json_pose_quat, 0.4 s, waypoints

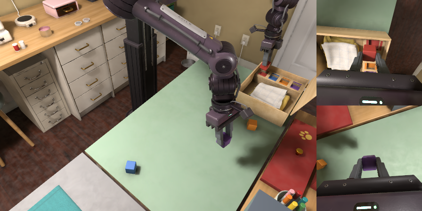R 582 -364 148, 27 -6 -96, -24 -97 0, 33. L 533 180 130, 14 0 -99, 4 100 1, 33. Base. Camera 688 -844 759, -44 54 -72, 79 62 -1
{"right": {"position": [0.582, -0.364, 0.148], "rotation": [0.015, 0.983, -0.120, 0.139], "gripper": 0.033}, "left": {"position": [0.533, 0.180, 0.130], "rotation": [0.069, 0.022, 0.997, 0.001], "gripper": 0.033}, "base": [0.000, 0.000, 0.000]}

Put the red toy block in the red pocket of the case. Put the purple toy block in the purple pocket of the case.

{"right": {"position": [0.582, -0.365, 0.147], "gripper": 0.000}, "left": {"position": [0.535, 0.190, 0.114], "rotation": [0.068, 0.018, 0.998, 0.001], "gripper": 0.023}}
